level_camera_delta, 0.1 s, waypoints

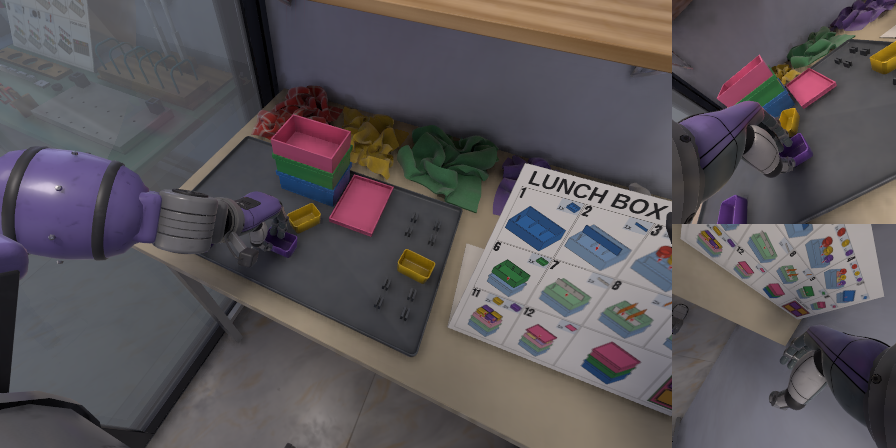R 327 285 -9, -9 55 -83, 68 64 36, 46, tips 15 16 124, 21 78 125, 4 78 125, -12 79 122. L -121 505 332, 3 100 6, -44 6 -90, 17, tips 15 -32 124, 23 -63 126, 6 -63 125, -10 -40 65. Base. Head 24 54. Camera 566, 0 81 59, 100 0 0

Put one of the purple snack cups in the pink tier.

R500500500500500500499t500500501i500500500m500499499r500500500 L499500500500500500502t500501500i500499500m500499500r500500501 B500500500 E500496
